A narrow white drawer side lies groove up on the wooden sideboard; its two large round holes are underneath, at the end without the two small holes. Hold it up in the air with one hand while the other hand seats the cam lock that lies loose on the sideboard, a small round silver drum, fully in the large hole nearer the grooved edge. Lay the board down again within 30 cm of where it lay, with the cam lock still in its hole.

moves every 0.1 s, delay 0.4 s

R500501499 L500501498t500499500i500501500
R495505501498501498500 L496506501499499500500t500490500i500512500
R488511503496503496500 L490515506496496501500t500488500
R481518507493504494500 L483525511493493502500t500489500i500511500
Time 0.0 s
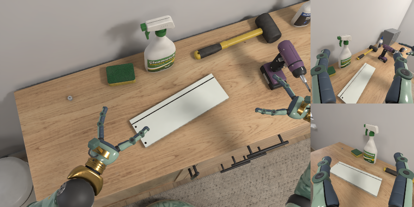C571 R571672318415507551551493586083t500451596i500549597e600715251 L486649294548507587587487453083t500550596i500451597e428695236

R475524511490506491500 L478533515491492502500t500492499i500510499
R471527512489507489500 L476537517490491502500t500493500i500511500
R470528512488507489500 L475538518490490502500i500511500
R471529513488507489500 L475538518489490503500t500495500i500512500
R471529513489507489500 L475538518489490503500t500494500i500510500
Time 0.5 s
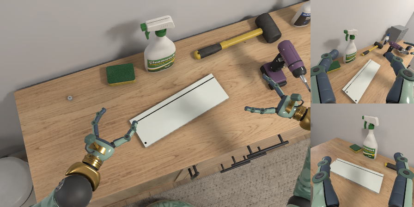C571 R563680322419520555556497583083t500450596i500549597e601714250 L479659299540517590591485462062t500537597i500464597e427698231

R470528513489507490500e492492525 L475538518489490502500t500493500i500505500
R470528513488507490500e486494528 L475538518489490502500t500492500i500504500
R471528513488507489500e481496530 L475537518490490503500t500493500
R471529512488507489500 L475537518490490503500
R470529512488507489500 L476537518490490502500t500495499i500508498e503498509
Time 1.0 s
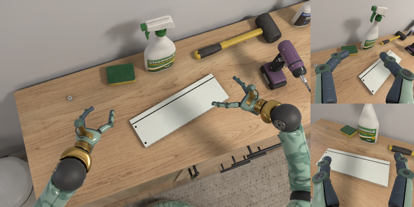C571 R547695329434548557566502575083t500450596i500549597e601711258 L466680310522537590597484483038t500528597i500479597e427702227

R470528513489507489500 L476537518489490502500t500487496i500520493
R470528513489507489500 L475537518489490503500t500499500i500499500
R470528513488507490500 L476538518490491503500
R470528513488507490500 L476537518490491503500
R470528513488507489500 L476537518489490502500
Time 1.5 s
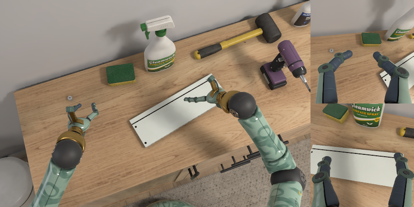C571 R531711337454572551577504564083t500450596i500549597e587711271 L452700320503555583599487505020t500518596i500487595e430703230

R475524511491505491500 L476537519489490502500
R484516507494503494500 L476537519490490503500
R492509503497502497500 L480531515492492503500
L486521509494494502500
L493512504
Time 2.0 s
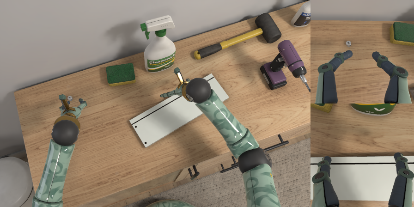C571 R516726344475589538584501554083t500450596i500549597e566708282 L438721331486571569597495524027t500519596i500481597e436703239

L498505501499499500500
hold
hold
hold
hold
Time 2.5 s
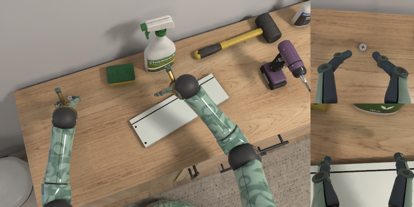C571 R514728345478590536585500552083t500450596i500549597e563708283 L431731336479576561594500533028t500519596i500481597e442701246

L500500498
R501501499
hold
R500501499
hold
Lt500499500i500501500
R501504498 L500503501t500496499i500506499
R501508498 L499507504t500489497i500516495
R501513499499501500500 L498511508t500495499i500508498
R500518499 L498513511t500503501i500497501
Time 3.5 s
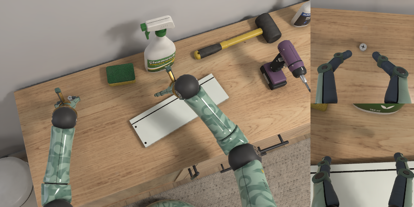C571 R514728345478590536585500552083t500450596i500549597e563708282 L431731336479576561594500533028t500519596i500481597e442701246

R501520499 L498514508i500491503
R501520499 L499514503
R501517498 L500512500
R500512498 L500509499
R500507499 L500506499
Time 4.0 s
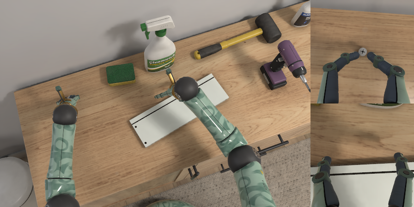C571 R514735345478591536586500551083t500450596i500549597e562710281 L430736340479577561594500533016t500515596i500488595e447699251

hold
hold
hold
hold
L501500499
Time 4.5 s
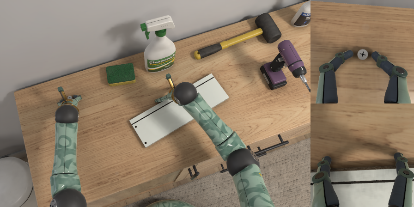C571 R514741345478591536586500551083t500450596i500549597e562711279 L430741340479577561594500533025t500518597i500482597e449699252

L501499499
hold
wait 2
Lt500495500i500506500
hold
Lt500495500
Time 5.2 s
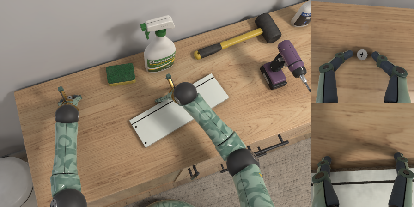C571 R514741345478591536586500552083t500450596i500549597e562711279 L430740341479576561594500533025t500518597i500482597e449699252

Lt500495500i500506500
Lt500495500i500506500
Lt500495500i500506500
Lt500497499i500504498
Lt500494497i500511495
L500501499t500492496i500513493
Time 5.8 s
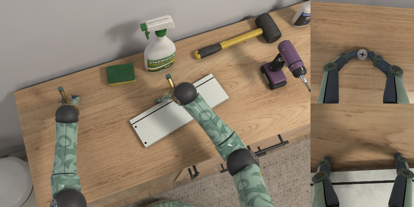C571 R514741345478591536586500551083t500450596i500549597e562711279 L430740341479576561594500533012t500512597i500489597e449699252

Lt500491496i500513494
hold
Li500512495
hold
hold
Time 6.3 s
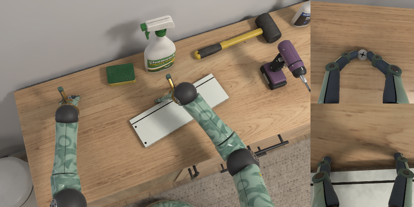C571 R514741345478591536586500551083t500450596i500549597e562711279 L430740341479576561594500533009t500511596i500491597e449699252

L500492499500504500500
L501484498500508500500
L506483493500512500500e484496491
R501500498 L513487487500516500500
R503500493501500500500 L518491482500518500500
R506501486502500501500 L521495480500518500500
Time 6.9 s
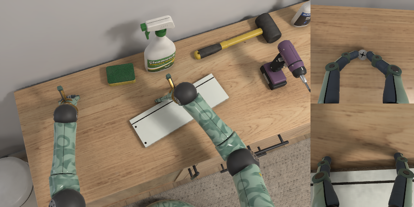C571 R514741345478591536586500552083t500450596i500549597e562711279 L430737341482577562596500528009t500511596i500491597e447699251

R510501479502500502500 L523497479500518500500
R512501474502500502500 L523498478500518500500
R513501472503500502500 L523499478500517500500
R513501472503500501500e525506485 L523500479500517500500
R513501472503500501500 L524500479500518500500
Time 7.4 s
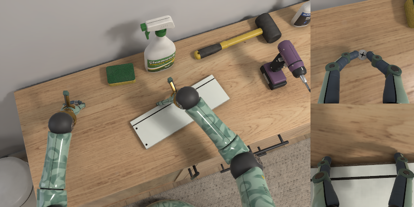C571 R516741340477590538586500552083t500450596i500549597e567714276 L440732332503577564600500496009t500511596i500491597e438703240

R513502472503500502500 L524500478500518500500
R513501473503500502500 L523500478500517500500
R513501473503500502500 L524501478500517500500
R512501472503500502500 L524500479500518500500
R512501472503500502500 L524500479500518500500e493496495
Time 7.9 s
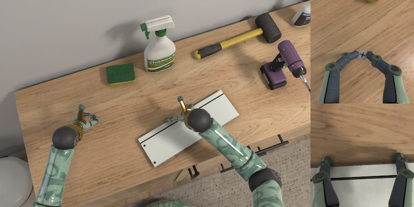C571 R523741325474587543586500552083t500450596i500549597e581719265 L453731320523577560593501463009t500511596i500491597e433706232

R513502472503500502500 L524500479500518499500
R512502474503500501500 L523500479500518499500
R509501480502500501500 L523500479500517500500
R506501488e510494496 L523500479500516500500
R503499495 L518501484500513500500
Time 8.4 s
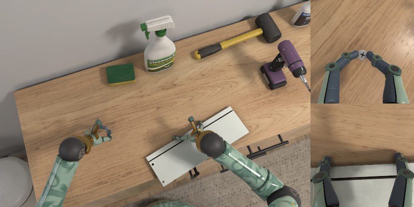C571 R530741310471583548586500552083t500450596i500549597e592720253 L466731308542577549576500434009t500511596i500491597e430706227

R500496499 L511501490500508500500
R499497501 L505500495500504500500
hold
hold
hold
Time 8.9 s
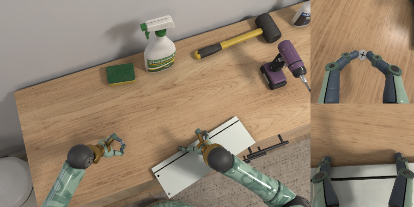C571 R532739304470582549586500552083t500450596i500549597e597718249 L477731299553577536556500417009t500511596i500491597e430707225

R500498499e496500500 L500499500
R500492500e489501493 L500492500e503493502
R500484500e484498489 L500483499e505487501
R500478499501500500500e482494489 L500477499e505482501
R500475499e481492491 L500475499e505480502
R500476499e481490493 L500477499e504480502
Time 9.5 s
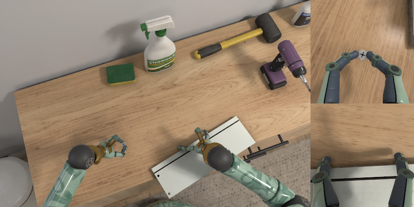C571 R532738305470582549586500552083t500450596i500549597e595719247 L477730299553577536555500417009t500511596i500491597e431706225

R501480499e482489493 L500481499e504481502
R501484499e481489492 L500484500e505482501
R500491500e480491491 L500490499e506485501
Re484497494 Le504493501
R500501499 L501501499
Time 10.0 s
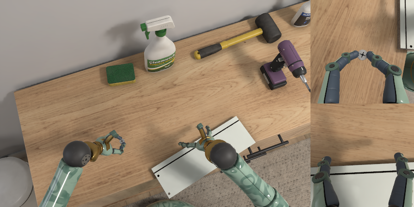C571 R532725305470582550585500552083t500450596i500549597e585714240 L477717299554577536555500417009t500511596i500491597e434696225

hold
R501500500500500500500
hold
R502501497500501502500t500507500i500489500
R504501494499502506500t500512500i500488500
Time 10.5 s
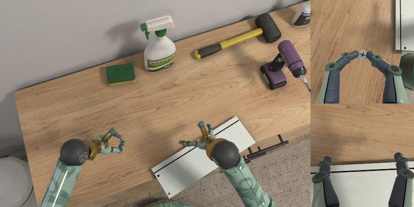C571 R532722305470582549585500552083t500450596i500549597e580713236 L477713299554577536555500417009t500511596i500491597e436694224

R508502491499504510500t500512500i500489500
R511503488499506513500t500510499i500490499
R513503485499507515500t500507500i500489500
R513503484499508517500t500505500i500489500
R513503484499508517500t500505500i500495500 L500501500
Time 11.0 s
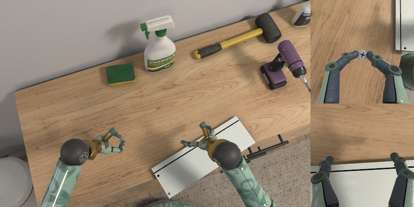C571 R533722303467580549586505550070t500459597i500539597e581713232 L477713299554577536555500417009t500511596i500491597e436694224

R514503485499507516500t500505500i500496500
R514504485499507516500i500499500
R513504485499508517500t500505500i500484497
R513503485499508517500t500499500i500499500
R513503485499507516500t500504499i500493499
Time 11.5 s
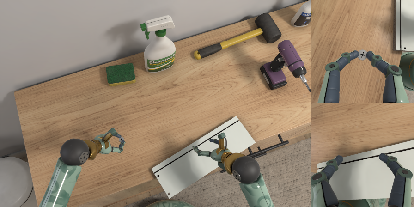C571 R540723296451569554587532537048t500469597i500527597e584710214 L477713299553577536555500417009t500511596i500491597e436694224

R513504484499507516500t500501500i500506501
R513504485499507517500t500502500
R512505485499507517500
R512506486499508516500
R511507487499508516500
